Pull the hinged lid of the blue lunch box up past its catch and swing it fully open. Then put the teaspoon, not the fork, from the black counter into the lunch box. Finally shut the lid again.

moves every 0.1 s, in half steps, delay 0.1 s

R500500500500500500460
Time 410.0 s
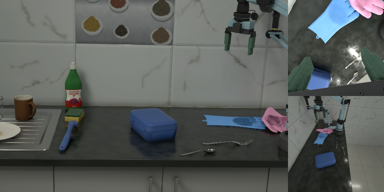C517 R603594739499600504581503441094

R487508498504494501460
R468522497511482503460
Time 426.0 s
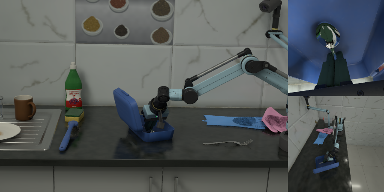C517 R512672717476581554408500460005

R500500500500500500540
R500500500500500500539
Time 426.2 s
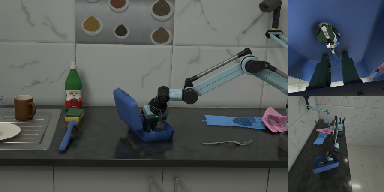C517 R512672717476581554408500460031

hold
hold
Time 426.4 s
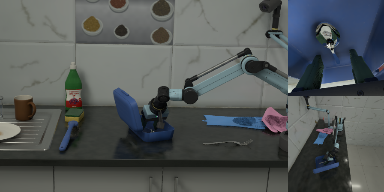C517 R512672717476581554408500460060

hold
hold
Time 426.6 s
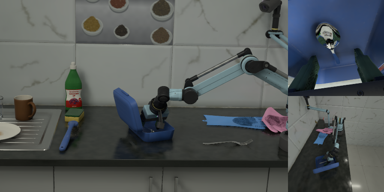C517 R512672717476581554408500460070

R500492500
R499478498
R497454497497500503500
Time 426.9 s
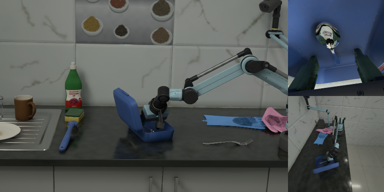C517 R512671717476581554408500460070

R494430494495498506500
R491408490495496510500
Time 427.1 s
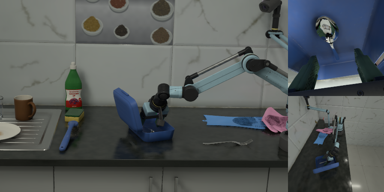C517 R512666717475581553408498460070

R486392483492494515500
R480386475484492522500
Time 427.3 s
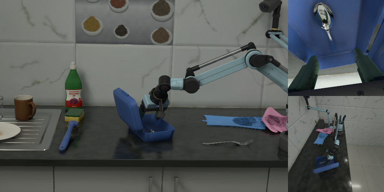C517 R511656715472581551409494459070

R475384466477488526500
R467398454465486528500
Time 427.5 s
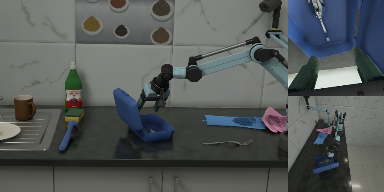C517 R509645713464582545411485457070

R460416437451482530500
R454444426438480523500
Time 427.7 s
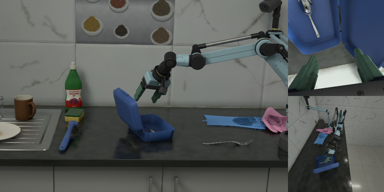C517 R506635708455583532415471455070

R453476422433480514500
R454502426436482503500
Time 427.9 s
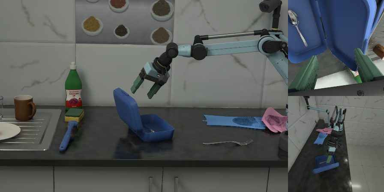C517 R502630700448584511421456458070

R460522437448486493500
R471524454466490492500
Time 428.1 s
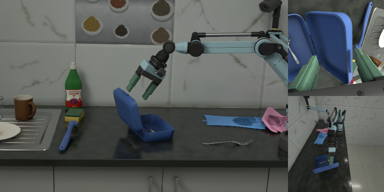C517 R497631693447585490423448464070

R485516478484494495500
hold
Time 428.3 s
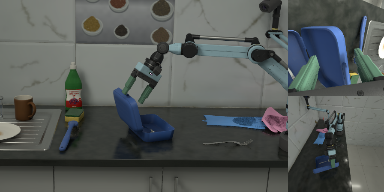C517 R495633689451585480422447466070

R500504500
hold
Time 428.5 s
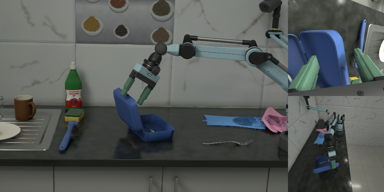C517 R495633689451585479422447466070

hold
R492514496
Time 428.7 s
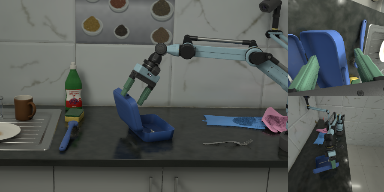C517 R495633689451585479422447466070

R486530494
R480544489
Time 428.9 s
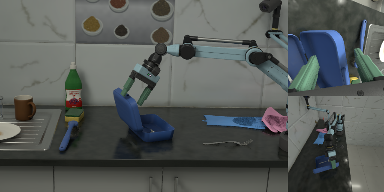C517 R494635688451585479422447466070

R477548488
R477546488
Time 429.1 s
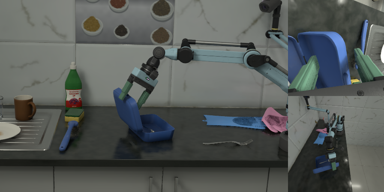C517 R492638688451585479422447466070

R483538493
R502514499
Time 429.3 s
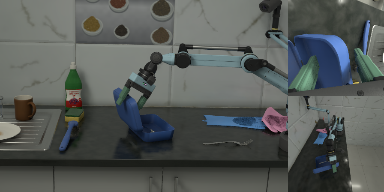C517 R490644686451585479422447466070

R521492508
R536476516
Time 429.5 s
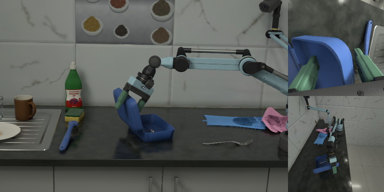C517 R490645686451585479422447466070

R544472520
R553470523
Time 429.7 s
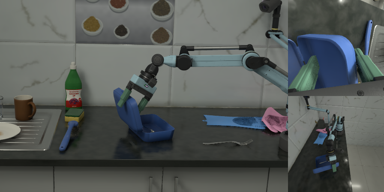C517 R494642688451585479422447466070

R559472530
R563480541498498501500
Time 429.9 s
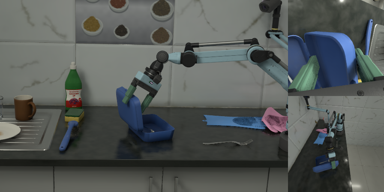C517 R498640690451585479422447466070

R563488556497498505500
R557498570495500510500
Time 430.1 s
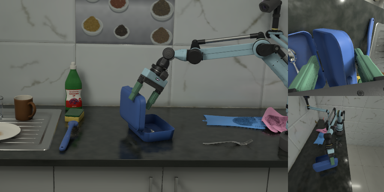C517 R505638695451584479423446466070

R548506575494500514500
R546524567492500515500
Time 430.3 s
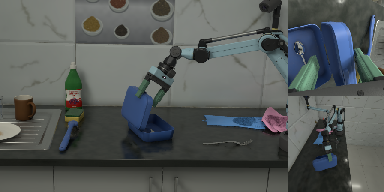C517 R511638702447582477425442467070

R547540557492500515500
R543552545494500514500
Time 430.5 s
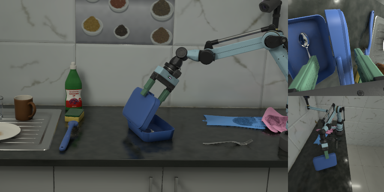C517 R515640709443578475429437469070

R538554536495500512500
R531552526496500508500
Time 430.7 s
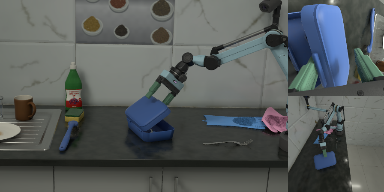C517 R518644712439575474431434470070

R524548518497500505500
R518540509
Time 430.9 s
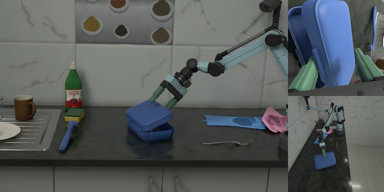C517 R522651715437572472434431471070

R512534505
R507528502
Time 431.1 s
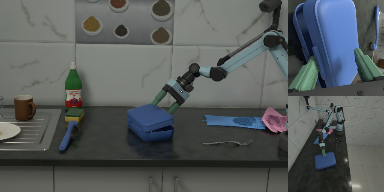C517 R524654716436572472434430471070

R504526501
R504524501
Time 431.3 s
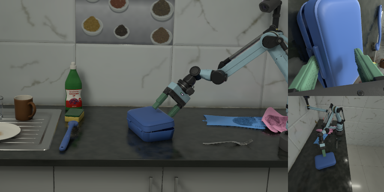C517 R524656716436572472434430471070

R503524501
R503524501
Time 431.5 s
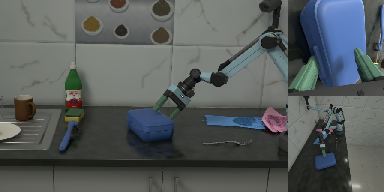C517 R525659716436572472434430471070

R503522501
R503514501
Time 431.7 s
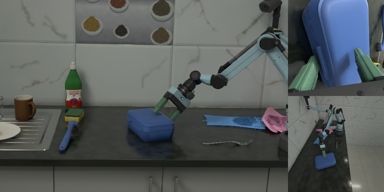C517 R525662716436572472434430471070

hold
hold
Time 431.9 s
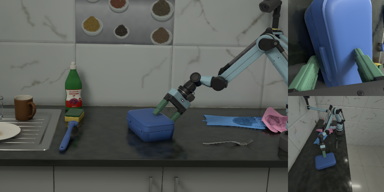C517 R525663716436571472435430472071

R513488507501500497523
R524468511
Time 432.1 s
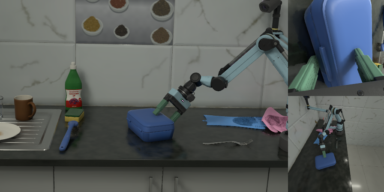C517 R525663716436571472435430472070

R527438513
R524414511500500500500
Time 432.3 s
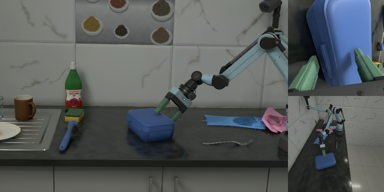C517 R528659718436572472434431471076

R521400508
R519398507
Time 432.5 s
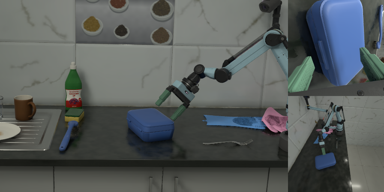C517 R530650719436572472434431471094

R514412506
R510434505
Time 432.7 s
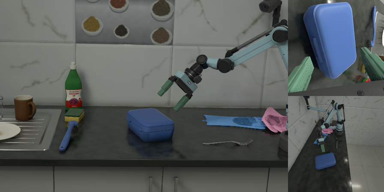C517 R532642719437572472434431471094

R507462502
R502484499
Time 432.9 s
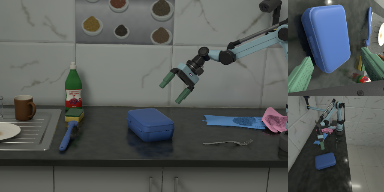C517 R533634720437572472434431471094

hold
hold
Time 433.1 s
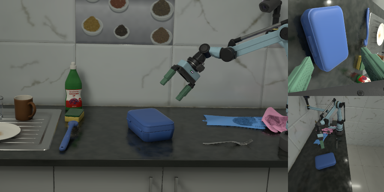C517 R533633720437572472434431471094

hold
hold
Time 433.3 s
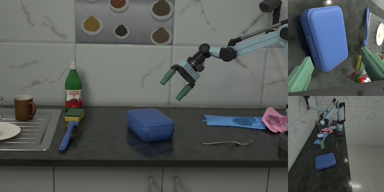C517 R533633720436572472434431471094

hold
hold
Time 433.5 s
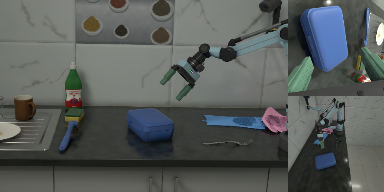C517 R533633720436572472434431471094

hold
hold
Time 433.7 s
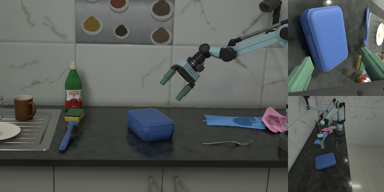C517 R533633720436572472434431471094

hold
hold
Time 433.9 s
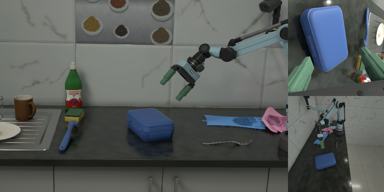C517 R533633720436572472434431471094

done
